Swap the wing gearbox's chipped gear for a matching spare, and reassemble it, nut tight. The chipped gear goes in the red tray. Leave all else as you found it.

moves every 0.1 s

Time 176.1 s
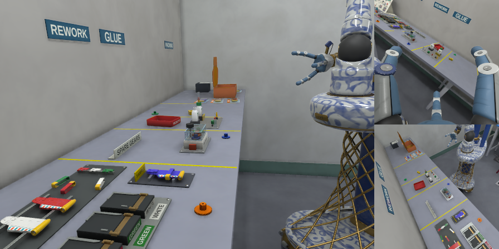C514 R626516552404514477479512597142t500418647i571541647m429541647e678430544

hold
B503501500
B510503500
B519507500
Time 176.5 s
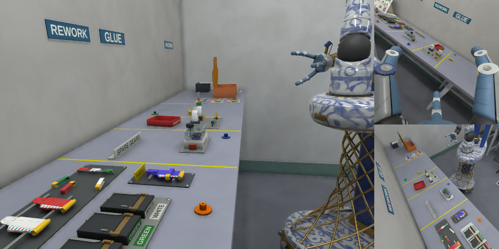C514 R624516550404514477479512597142t500418647i571541647m429541647e677430543

B528510500
B536513500
B543516500
B547517500
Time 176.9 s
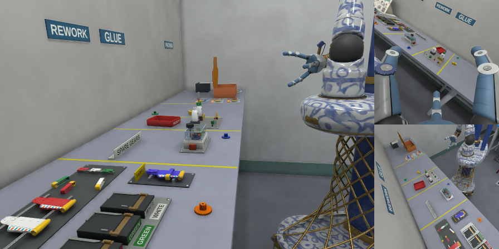C514 R610516539404514477479512597142t500418647i571541647m429541647e664430533

B550518500
B550518500
B549518500
B546517500
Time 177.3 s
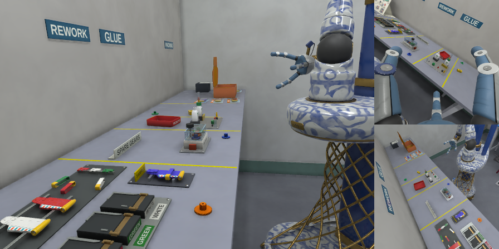C514 R594516527404514477479512597142t500418647i571541647m429541647e646430519

B542515500
B536513500
B528510500
B519507500
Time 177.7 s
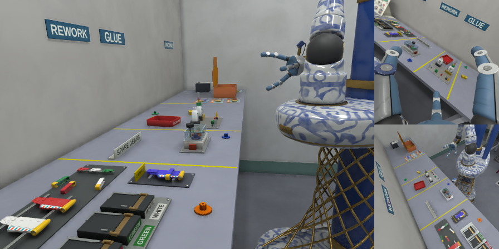C514 R580516516404514477479512597142t500418647i571541647m429541647e632430509

B509503500
hold
hold
hold
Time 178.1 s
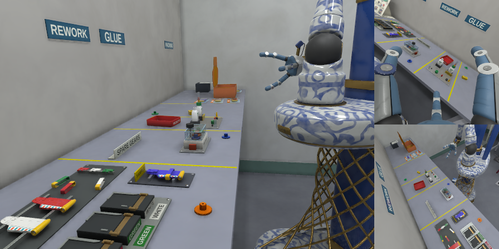C514 R579516515404514477479512597142t500418647i571541647m429541647e630430508

hold
hold
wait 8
R497503498495496496500t500504500i497498500m503498500
R494505496490493493500t500509500i492495500m508495500
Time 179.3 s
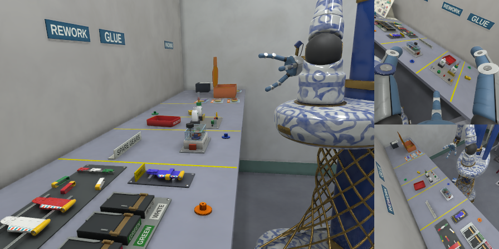C514 R578516515404515475477515596142t500419647i570540647m430540647e630430508

R494504497493495495500t500512500i490494500m510494500
Rt500510500i491495500m509495500
Rt500508500i491495500m509495500
Rt500506500i491495500m509495500
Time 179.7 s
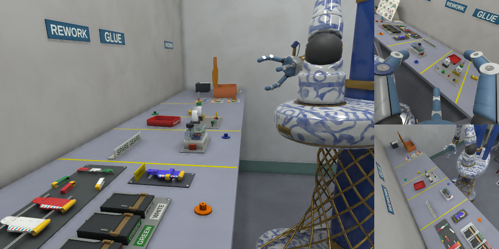C514 R577518514406517469473522594117t500433647i557533647m443533647e628430509

Rt500505500i491495500m509495500
R500500500499500500500t500506500i491495500m509495500
R499500499498500499500t500507500i491495500m509495500
R498502499497498497500t500507500i490495500m510495500
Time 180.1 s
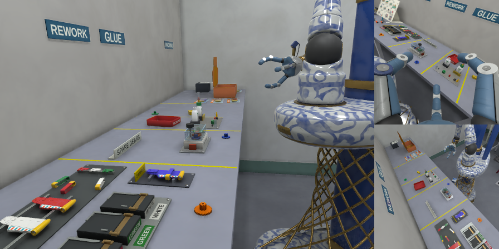C514 R577518514407518469473525593095t500441647i547527647m453527647e628430509

R496504497494496495500t500508500i490495500m510495500
R494505496491494493500t500508500i490494496m510494496
R493506496489493490500t500508500i490494492m510494492
R491508495488491486500t500508500i490494488m510494488
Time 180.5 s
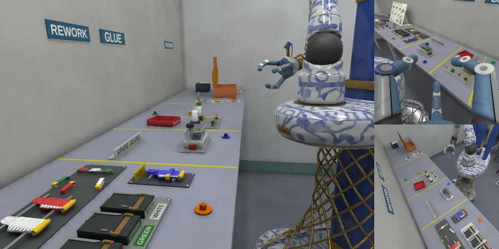C514 R574520511413524457469541586069t500450647i534520642m466520642e624430511

R490510494486490483500t500509497i490494489m510494489
R489511493485490480500t500511492i491494493m509494493
R488512493485490477500t500512489i495497497m505497497
R486512493486491474500t500512489
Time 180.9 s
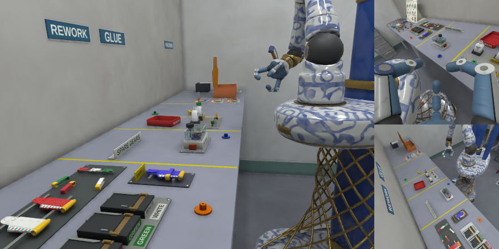C514 R570526508431537438474568569046t500464638i524514633m476514633e614429513

R485513494488491470500t500511492i497498499m503498499
R484513495490492467500t500508496
R482512495493494465500t500504500e463498494
R479512495497496464500t500502501i489494494m511494494e462498490
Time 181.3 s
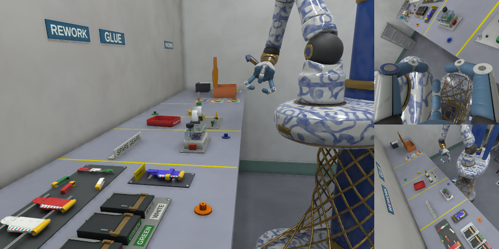C514 R565531505458552426500582557036t500473633i522513632m478513632e600429512

R477511496501497464500t500495500i499500500m501500500e463498488
R474510496505499465500t500502499i501501501m499501501
R470509495510502466500t500502499
R466507494514504468500
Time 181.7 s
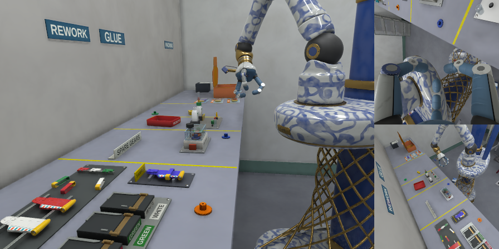C514 R553537503497572431544563564034t500474633i521512632m479512632e584428506

R463505492517506472500
R460503489520508477500
R457501484522509481500
R456499480522510485500
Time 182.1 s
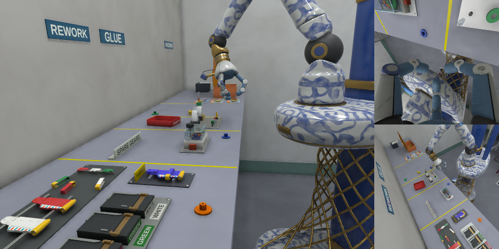C514 R536539498518587454567523570034t500475633i521512632m479512632e572428494

R455497476522512490500
R455495472521513494500
R457493468519513498500
R459492464517512501500
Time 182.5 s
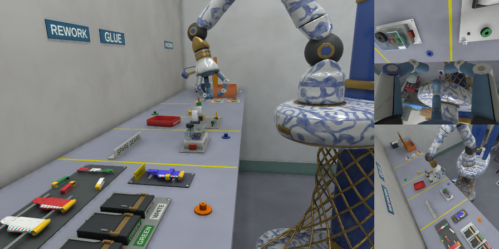C514 R517537486519596478580497560034t500475633i521512632m479512632e566427481

R463491462515512503500
R467490461513512505500
R471490461510511506500
R475490463508509507500
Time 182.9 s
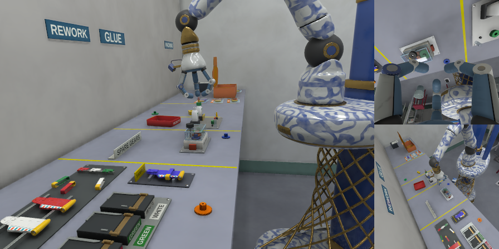C514 R503533470511599494589493545034t500475633i521512632m479512632e564427469

R480491467506508507500e502499486
R484492470504507506500
R488493475503506505500
R491495480502505504500
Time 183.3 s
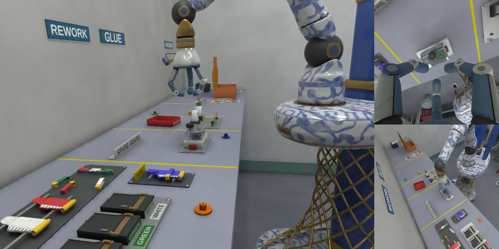C514 R497530458502600500593498536034t500475633i521512632m479512632e565426463

R494496487501503503500
R497498494500501502500
hold
hold
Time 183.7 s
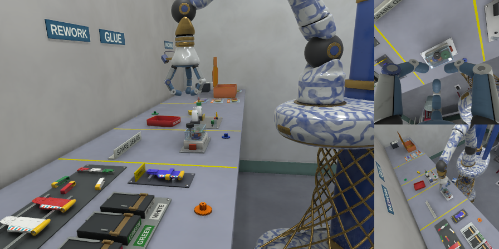C514 R495529456500600500594500534034t500475633i521512632m479512632e565426461

R501506500
R501512499
R500517498
R501520498
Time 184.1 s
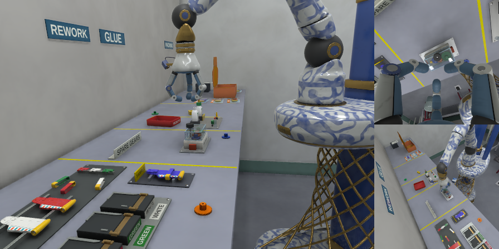C514 R496534455500600500594500534034t500475633i521512632m479512632e563427461

R501522498
R501521497
R501521498
R501521499e490508494
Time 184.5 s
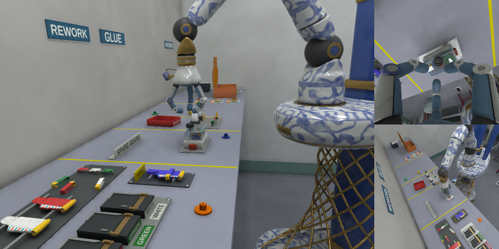C514 R496544454500600500594500534034t500475633i521512632m479512632e559430460

R500522500e489508493
R500521500e490508492
R500518500e492508493
R500513500e494506494
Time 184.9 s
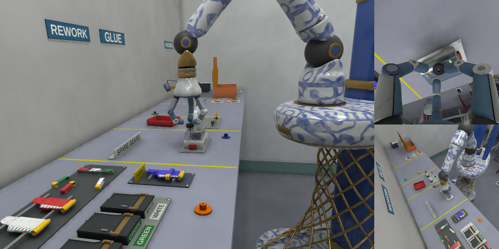C514 R496553454500600500594500534034t500475633i521512632m479512632e555434457

R500509500
R500507500
R500504500
hold
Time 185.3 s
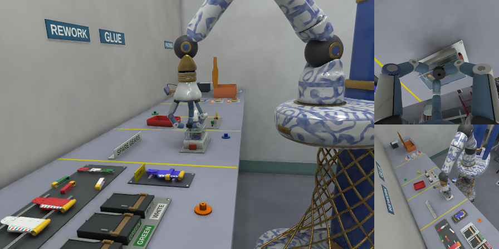C514 R496555454500600500594500534034t500475633i521512632m479512632e553435456

hold
Rt500504500i498499500m502499500
Rt500506500i493496500m507496500
Rt500506500i491495500m509495500
Rt500504500i501500500m504497500
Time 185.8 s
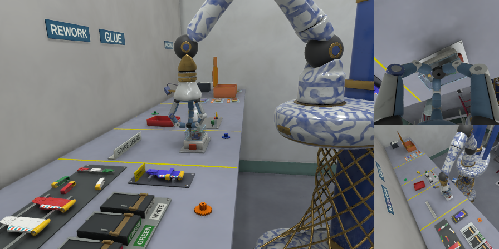C514 R496555454500600500594500534024t500480633i518510634m484509633e553435456

Rt500503500i502501499m500500499
Rt500503500m500501499
Rt500504500
Rt500499499i498499499m501499499
Rt500502497i493496496m506496496
